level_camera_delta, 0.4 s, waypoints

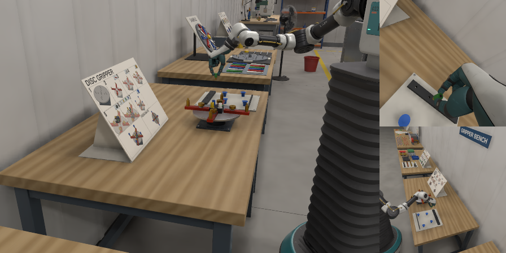R 130 351 1624, -1 100 1, -99 -1 15, 3, tips 15 34 124, 16 58 126, 6 45 62, -10 42 56, -22 42 51. Base. Camera 1327, 0 36 93, 100 -1 0

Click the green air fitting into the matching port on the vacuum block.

R502500327500452500497t501510497i501489496m500500500r500500500l500500500
